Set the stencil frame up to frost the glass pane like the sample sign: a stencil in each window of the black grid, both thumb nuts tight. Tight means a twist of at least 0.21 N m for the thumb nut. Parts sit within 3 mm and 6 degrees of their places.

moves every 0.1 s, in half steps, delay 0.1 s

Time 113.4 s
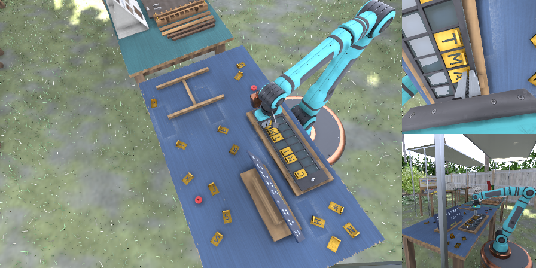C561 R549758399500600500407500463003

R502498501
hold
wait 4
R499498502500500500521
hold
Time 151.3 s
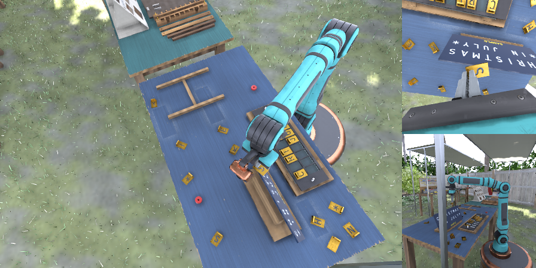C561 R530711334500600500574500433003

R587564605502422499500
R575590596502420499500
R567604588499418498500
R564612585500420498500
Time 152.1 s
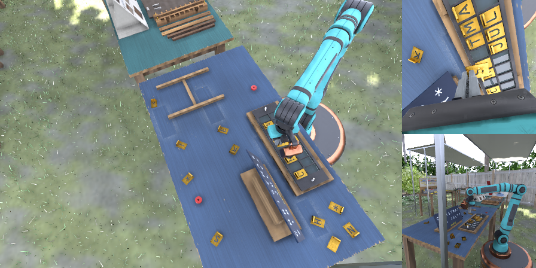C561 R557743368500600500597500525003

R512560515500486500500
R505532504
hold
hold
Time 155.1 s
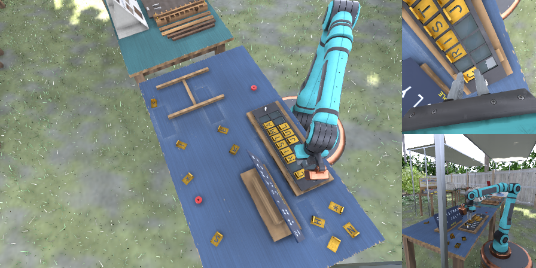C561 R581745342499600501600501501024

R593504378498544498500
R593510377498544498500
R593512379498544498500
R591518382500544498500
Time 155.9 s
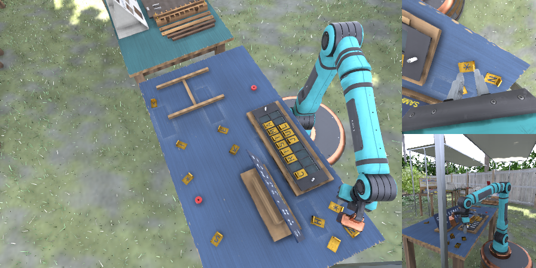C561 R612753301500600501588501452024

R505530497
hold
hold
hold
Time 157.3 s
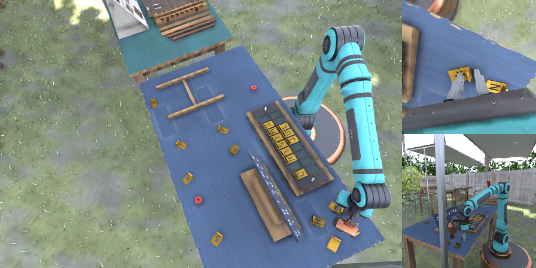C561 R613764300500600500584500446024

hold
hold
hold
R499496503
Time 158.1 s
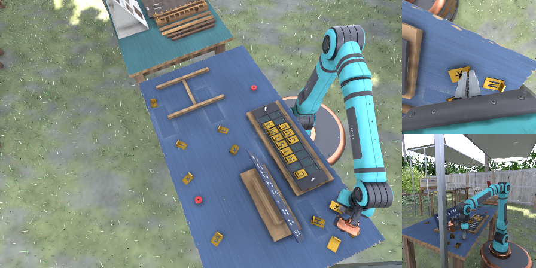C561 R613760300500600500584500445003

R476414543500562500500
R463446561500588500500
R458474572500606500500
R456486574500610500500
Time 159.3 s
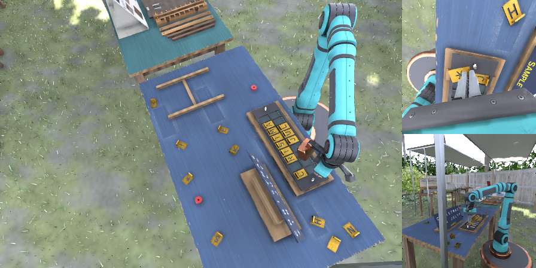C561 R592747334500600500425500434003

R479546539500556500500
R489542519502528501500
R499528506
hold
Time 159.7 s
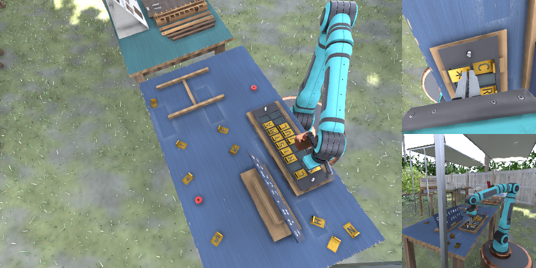C561 R588755341500600500407500463003

hold
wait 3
R499500502
R501504503
R501506503
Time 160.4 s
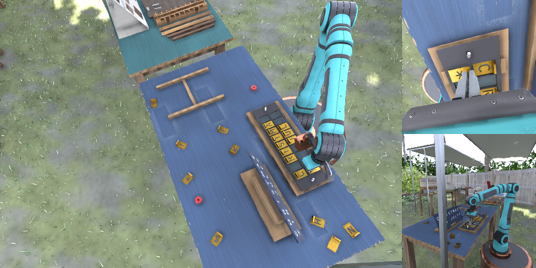C561 R588756341500600500407500463003

R501508503
R499508502
R499508502
hold
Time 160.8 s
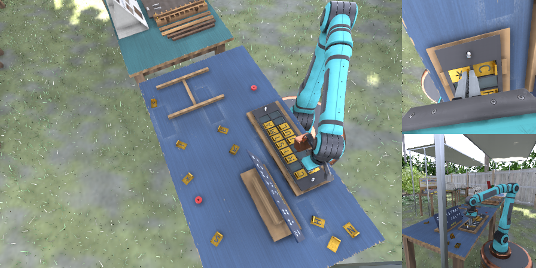C561 R588757341500600500407500463003

hold
hold
R502498501500500500521
hold
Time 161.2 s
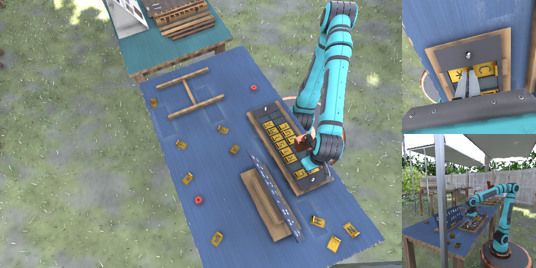C561 R588758341500600500407500463003

hold
hold
R501490503
R502474501500498500500
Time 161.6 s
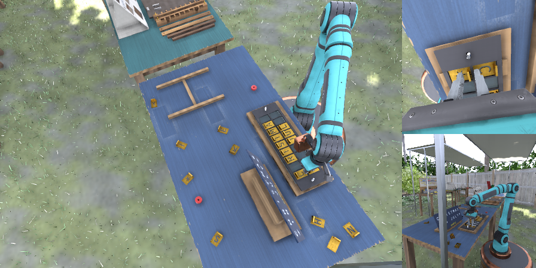C561 R588758341500600501407500463024

R500456489502480501500
R498444469505450504500
R493448447506422507500
R492464432509402509500
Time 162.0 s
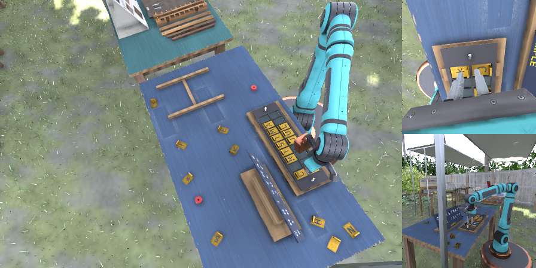C561 R587750337498600502416500446024

R491482426507394510500
R492490425507390513500
R492492423504390514500
R493494423502388514500
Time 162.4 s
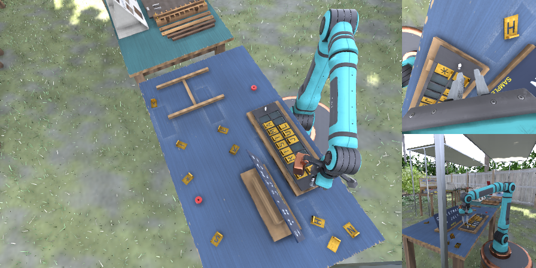C561 R586747324490599503468500405024

R491498420499388515500
R492502420497390514500
R493502418492390513500
R494504418490390512500
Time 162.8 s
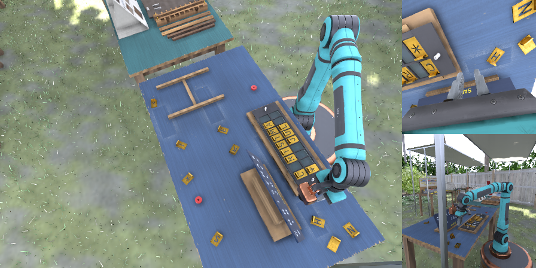C561 R584747308482598493538501408024

R496514421488394510500
R498532428488402509500
R498544445490424507500
R499548469492456503500
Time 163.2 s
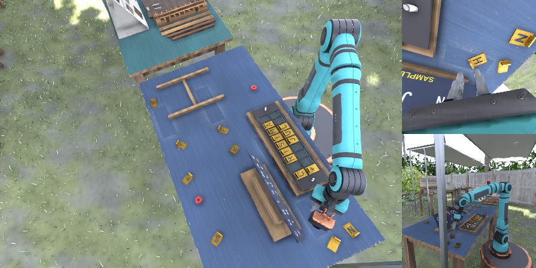C561 R584751294486596477587501451024

R500536491496482500500
R501520502
hold
hold
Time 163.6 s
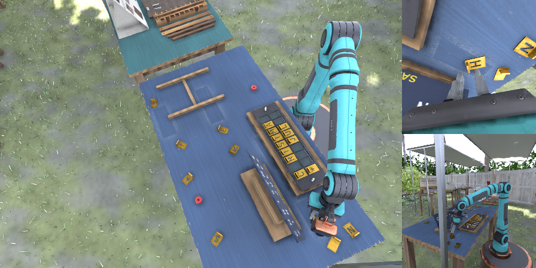C561 R583758291489596473593500463024

hold
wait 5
R500508504
R500520504
R501528502
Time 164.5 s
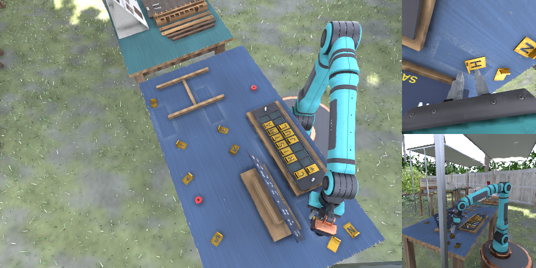C561 R583758291489596473593500463024

R501526502
R501518502
hold
hold
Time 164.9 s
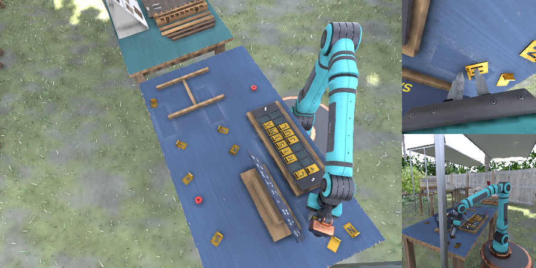C561 R583763291489596473593500463024

hold
R501496502500500500476
hold
hold
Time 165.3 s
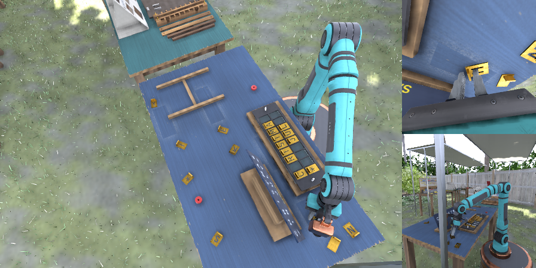C561 R583763291489596473593500463008

hold
R501494502
R501480502
R500458504498498501500
R496422517498494501500
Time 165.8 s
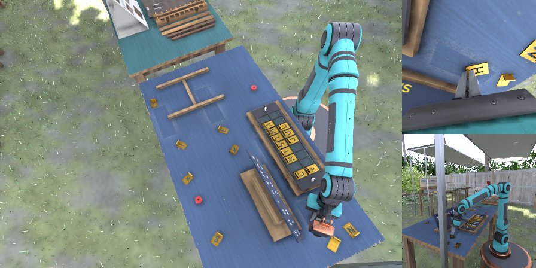C561 R583763291489596473593500463003

R493398537500486500500
R483410577500470500500
R473444614500454500500
R465474640500444500500
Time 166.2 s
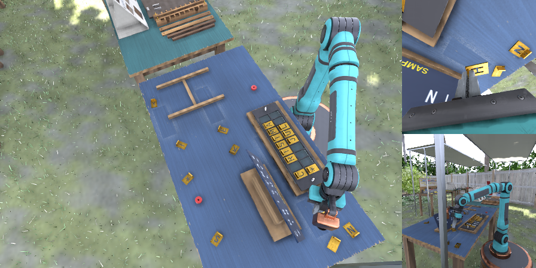C561 R582748297491596472596500471003

R466488646500442500500
R467498649502440500500
R467510647502442500500
R470526632502448500500
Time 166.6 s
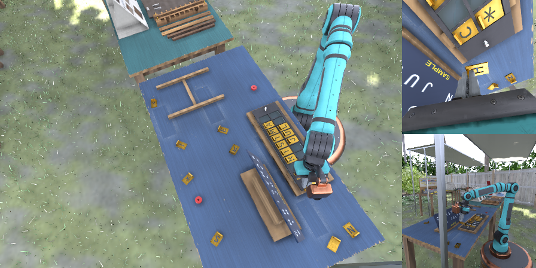C561 R576745323502595470600500507003

R475542609502456500500
R484548570502472501500
R492546535502486501500
R498530510
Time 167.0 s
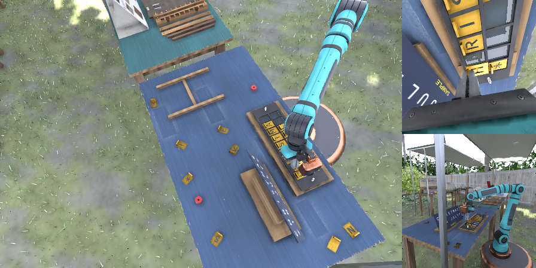C561 R571751344511595472593500536003

hold
hold
hold
hold
R502500501
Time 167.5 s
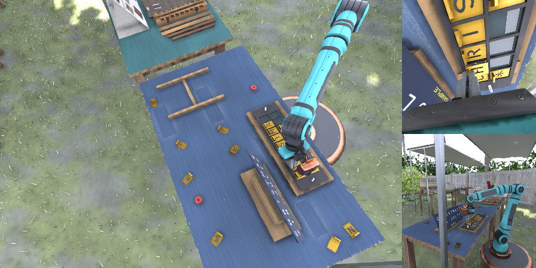C561 R571755345511596473593500537003

R502502501
R501506503
R501510503
R501512503
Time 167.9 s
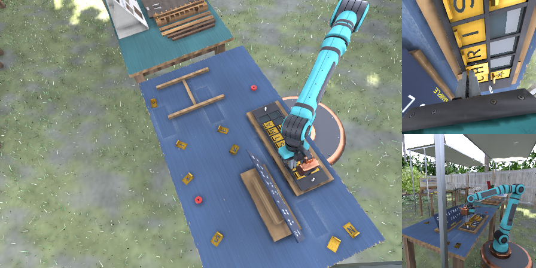C561 R571756345511596473593500537003

R502510501
R502498501
hold
hold
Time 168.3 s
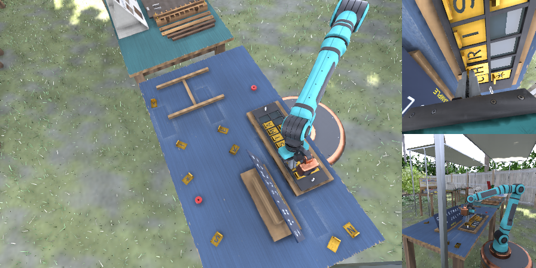C561 R571756345511596473593500537003

hold
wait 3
R501494503
hold
R500500500
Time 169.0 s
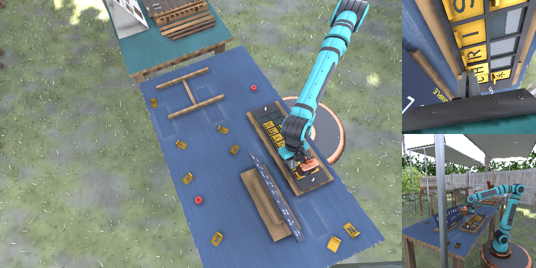C561 R571756345511596473593500537003

R500506500
R500510500
R501508503
hold
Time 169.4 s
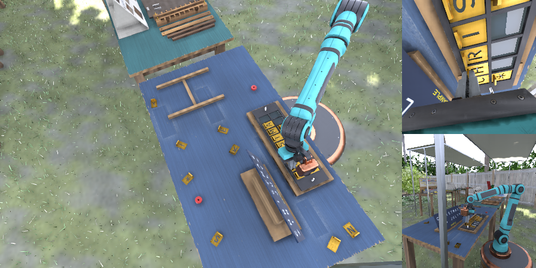C561 R571757345511596473593500537003

hold
R502498501500502500521
hold
hold
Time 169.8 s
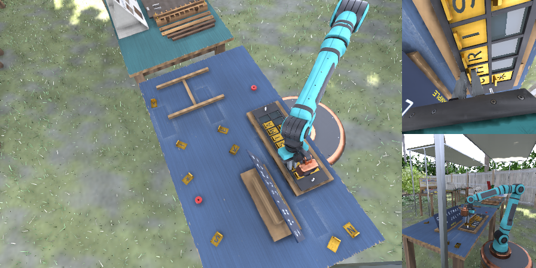C561 R571758345511596473593500537022

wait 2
R502484501
R506466496500502500500
R521448474504516501500
R541440445508534501500
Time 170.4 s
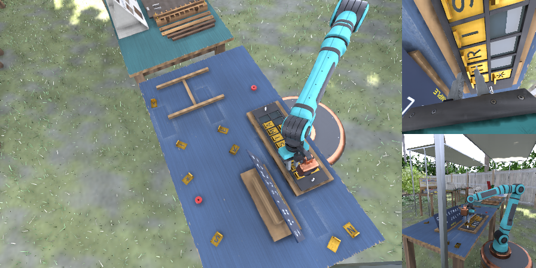C561 R571755344511596472593500536024

R560450415510550501500
R570468400512558501500
R578482391512564500500
R583486388514568499500
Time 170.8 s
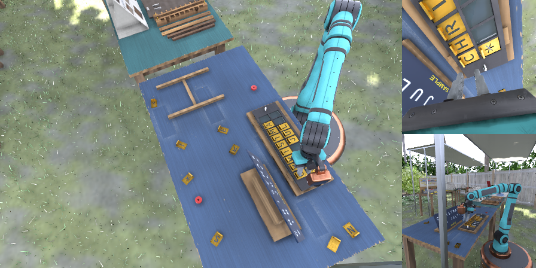C561 R580747331503597477600500510024

R585490385512570498500
R587494385511570495500
R586502385513570493500
R587508388512568492500
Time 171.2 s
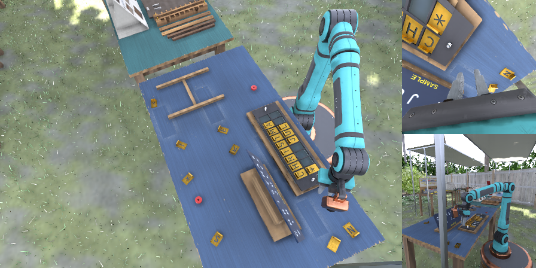C561 R595745310495599486594500466024

R587512386512568492500
R586514389510568489500
R577528400508562491500
R565544418507552490500
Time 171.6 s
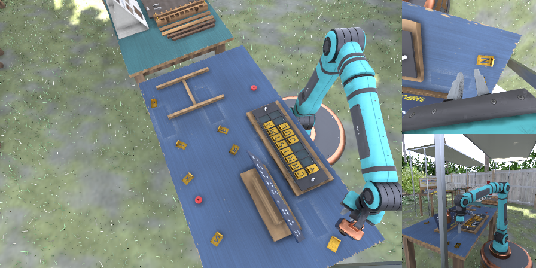C561 R611747289496600496571500429024

R545552449504534493500
R522548476
R505530496
hold
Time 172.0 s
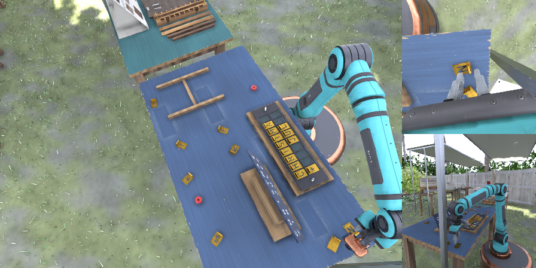C561 R620756277500600500551500414024

R501502503500500500500
hold
hold
R499508502
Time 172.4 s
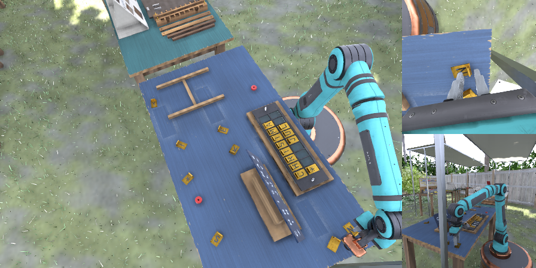C561 R620758277500600500551500414024

R499520502
R499528502
R500526504
R500516504
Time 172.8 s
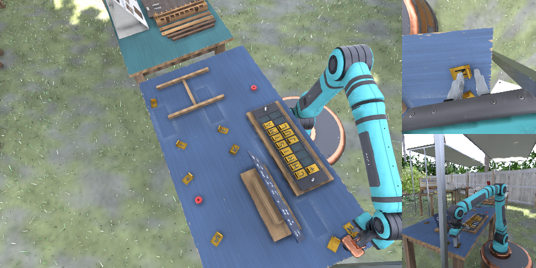C561 R620762277500600500551500414024

hold
hold
hold
R501496503500502500476
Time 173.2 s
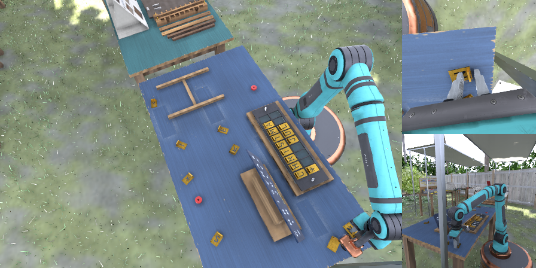C561 R620764277500600500551500414024

hold
hold
hold
R499494502
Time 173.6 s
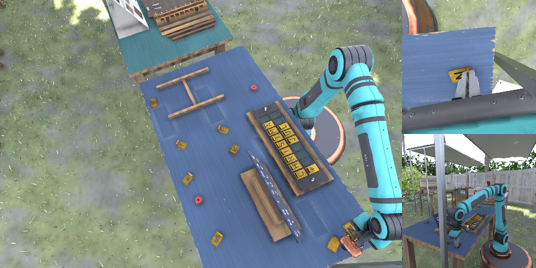C561 R620764277500600500550500413004

R499478502
R499454506
R491420523499512502500
R479398548499528502500
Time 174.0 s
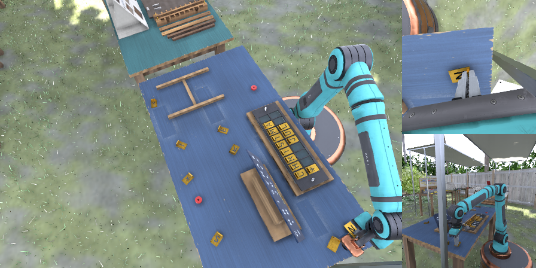C561 R620759277500600500550500413003

R458412589500552500500
R443442621500570500500
R433470642500582500500
R431478646500586500500
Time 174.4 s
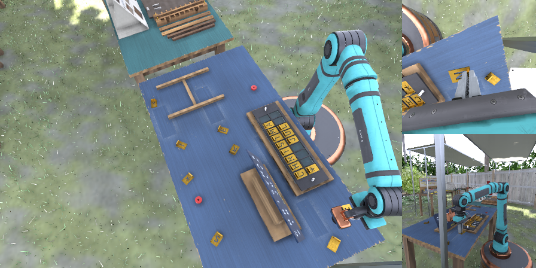C561 R612745294500600500517500402003

R430486647502586500500
R431492648502586500500
R430500648502586502500
R430506650503588501500
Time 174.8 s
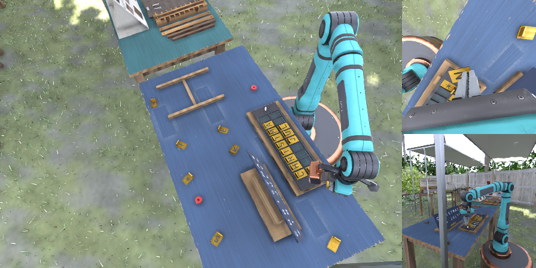C561 R599743320501600499463500407003

R430512649503588501500
R432518646501586502500
R439528633501578501500
R448540611502566501500
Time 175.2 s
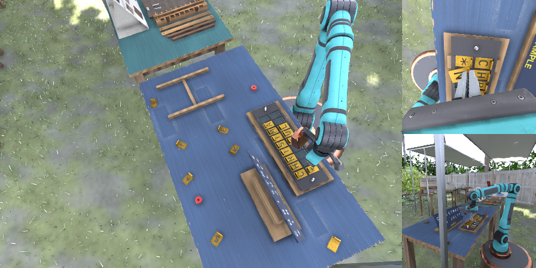C561 R586746347501600499420500440003

R466550571503544502500
R483548536504522502500
R495534511
hold
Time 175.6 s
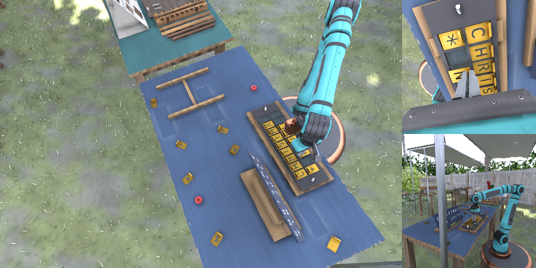C561 R581754359500600500407500463003

hold
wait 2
R502500501
R502502501
R502504501
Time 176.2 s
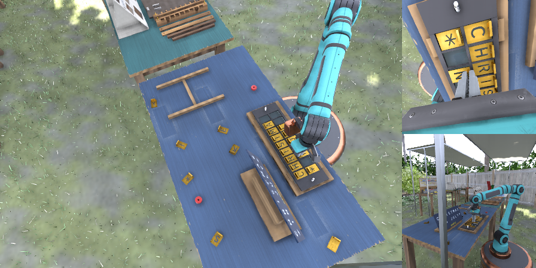C561 R580756359500600501407500463003

R502506501
R502508501
R502510501
hold
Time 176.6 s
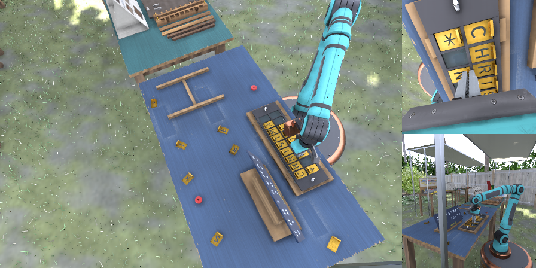C561 R580757359500600501407500463003

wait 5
R502500501
hold
hold
R502500501500500500521
hold
hold
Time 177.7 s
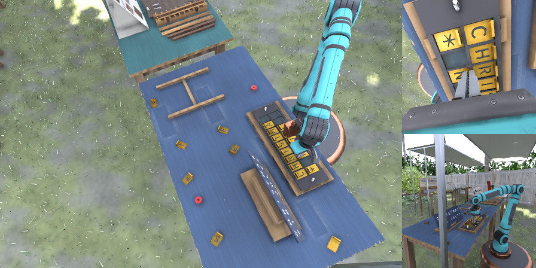C561 R580758359500600500407500463007

hold
R502488501
R503472499
R509454478500496500500
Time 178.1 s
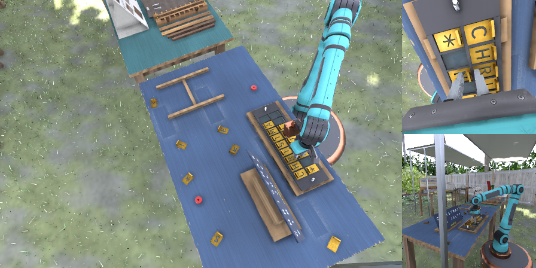C561 R581758359500600501407500463024

R516440444498490499500
R524446404500482500500
R530460376500476500500
R536478360500474500500
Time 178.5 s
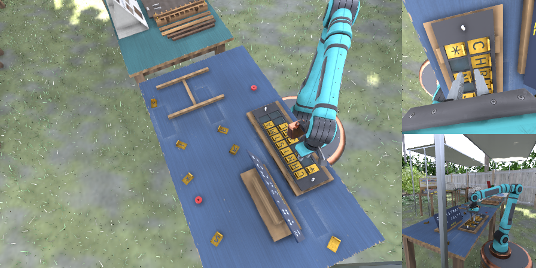C561 R583749350500600500409500458024

R537484355498474499500
R537488355498474499500
R536492355498472499500
R536500355498472499500
